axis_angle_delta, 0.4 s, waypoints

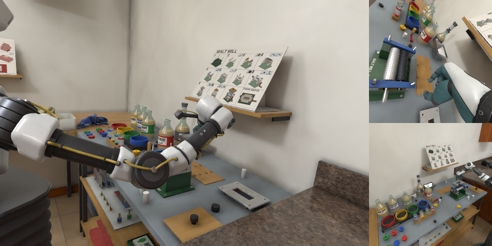R 584 -431 172, 10 -5 -99, 84 54 5, 14, tips 15 26 124, 15 67 126, 7 43 70, -10 41 64, -22 40 57. Base. Camera -253 -742 471, 89 41 -22, 43 -90 8

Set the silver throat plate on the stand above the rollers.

position: 5.3 -5.7 -8.0; rotation: 0.16 0.12 -0.98 29.7; gripper: 1.4; thumb: 0.0 0.0 0.0; index: 0.0 0.0 0.0; middle: 0.0 0.0 0.3; ring: 0.0 -0.1 0.1; little: 0.0 0.0 0.2
base: 0.0 0.0 0.0
